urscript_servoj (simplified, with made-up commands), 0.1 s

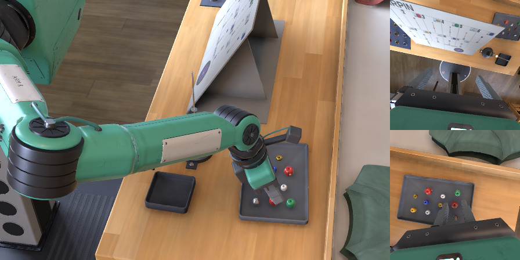R joints 108 54 -125 106 -100 48 36, 639 -298 899, 38 13 -92, 34 -94 0, 33. L joints 120 31 -81 112 -57 102 -94, 420 80 1219, 0 0 -100, 0 -100 0, 110. Torso joints 606. Camera 652 -1160 1901, -14 70 -70, 99 16 -3
right: servoj([1.8839, 0.9416, -2.1840, 1.8451, -1.7450, 0.8298, 0.6266])
right: rq_move(179)
left: servoj([2.0882, 0.5416, -1.4140, 1.9515, -0.9934, 1.7745, -1.6348])
left: rq_move(0)
set_torso([0.606])

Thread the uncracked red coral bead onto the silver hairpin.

right: servoj([1.8734, 0.9369, -2.1848, 1.8430, -1.7568, 0.8234, 0.6364])
